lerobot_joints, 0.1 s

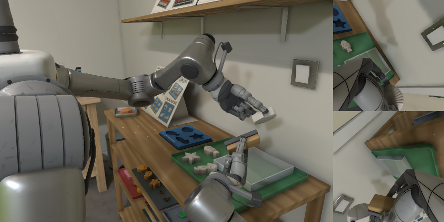R joints -8 14 1 127 -126 35 -33, 539 -172 183, 72 36 59, 52 27 -81, 20, tips 15 27 134, 16 77 135, 7 49 68, -11 46 61. L joints 70 19 -41 101 -141 91 -26, 618 -160 256, 35 -84 -42, -56 -55 62, 31, tips 13 -18 134, 17 -82 135, 7 -49 67, -11 -46 60. Torso joints 734. Base. Camera 55 -554 480, 51 80 -31, 83 -55 -4
{"right_j1.pos": -8.4, "right_j2.pos": 13.8, "right_j3.pos": 1.0, "right_j4.pos": 126.6, "right_j5.pos": -125.7, "right_j6.pos": 34.8, "right_j7.pos": -33.1, "right_grip.pos": 19, "right_thumb_x.pos": 14.7, "right_thumb_y.pos": 27.0, "right_thumb_z.pos": 133.7, "right_index_x.pos": 16.1, "right_index_y.pos": 76.7, "right_index_z.pos": 135.2, "right_middle_x.pos": 6.8, "right_middle_y.pos": 48.8, "right_middle_z.pos": 67.8, "right_ring_x.pos": -10.9, "right_ring_y.pos": 46.3, "right_ring_z.pos": 60.6, "left_j1.pos": 69.5, "left_j2.pos": 19.1, "left_j3.pos": -41.4, "left_j4.pos": 101.3, "left_j5.pos": -140.9, "left_j6.pos": 91.3, "left_j7.pos": -25.7, "left_grip.pos": 30, "left_thumb_x.pos": 13.3, "left_thumb_y.pos": -18.1, "left_thumb_z.pos": 133.7, "left_index_x.pos": 17.1, "left_index_y.pos": -81.6, "left_index_z.pos": 135.4, "left_middle_x.pos": 6.8, "left_middle_y.pos": -48.8, "left_middle_z.pos": 67.4, "left_ring_x.pos": -11.0, "left_ring_y.pos": -46.4, "left_ring_z.pos": 60.4, "t1.pos": 733.6, "forward.pos": 0.0, "left.pos": 0.0, "turn_left.pos": 0.0}

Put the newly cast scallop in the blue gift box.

{"right_j1.pos": -7.2, "right_j2.pos": 20.5, "right_j3.pos": -1.8, "right_j4.pos": 124.6, "right_j5.pos": -123.0, "right_j6.pos": 31.6, "right_j7.pos": -39.6, "right_grip.pos": 4, "right_thumb_x.pos": 21.8, "right_thumb_y.pos": 57.5, "right_thumb_z.pos": 123.6, "right_index_x.pos": 20.6, "right_index_y.pos": 44.0, "right_index_z.pos": 123.5, "right_middle_x.pos": 6.8, "right_middle_y.pos": 49.0, "right_middle_z.pos": 68.5, "right_ring_x.pos": -10.9, "right_ring_y.pos": 46.2, "right_ring_z.pos": 60.9, "left_j1.pos": 67.6, "left_j2.pos": 24.4, "left_j3.pos": -42.6, "left_j4.pos": 104.8, "left_j5.pos": -140.4, "left_j6.pos": 92.9, "left_j7.pos": -27.9, "left_grip.pos": 16, "left_thumb_x.pos": 25.3, "left_thumb_y.pos": -53.0, "left_thumb_z.pos": 124.7, "left_index_x.pos": 20.4, "left_index_y.pos": -47.5, "left_index_z.pos": 124.6, "left_middle_x.pos": 6.8, "left_middle_y.pos": -48.1, "left_middle_z.pos": 67.6, "left_ring_x.pos": -11.0, "left_ring_y.pos": -45.6, "left_ring_z.pos": 61.1, "t1.pos": 732.8, "forward.pos": 0.0, "left.pos": 0.1, "turn_left.pos": 0.0}
